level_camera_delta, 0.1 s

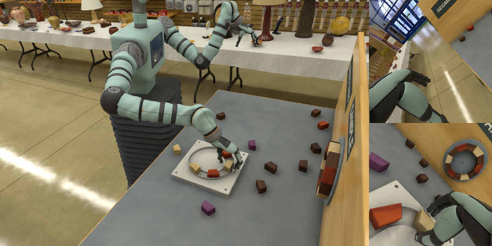R 109 630 662, 0 100 0, 87 0 -49, 42, tips 12 12 104, 18 66 105, 3 67 105. L 299 438 1353, 0 100 0, -97 0 24, 81, tips 13 10 103, 18 -89 104, 3 -90 105. Base. Camera 676, -4 56 83, 100 8 0

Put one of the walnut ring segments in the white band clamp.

R506478495499496500499t500499500i500500500m500500500 L500500500500500500500 B500500500
